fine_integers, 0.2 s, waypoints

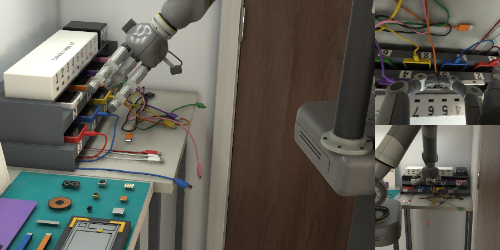R 364 557 958, 9 66 -74, -98 19 5, 0, tips 0 -11 159, 30 124 158, 0 7 161, -30 124 158. Base. Camera -944 607 1415, 90 -17 -39, -17 -99 4
36429,55709,95751,-15901,19662,6671,0,0,-1132,15890,3034,12382,15783,0,706,16114,-3034,12354,15779,0,0,0

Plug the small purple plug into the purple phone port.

36350,55998,95786,-15921,19757,6549,60,0,458,14795,3034,11605,16405,0,-1765,14326,-3034,11583,16392,-2,17,1
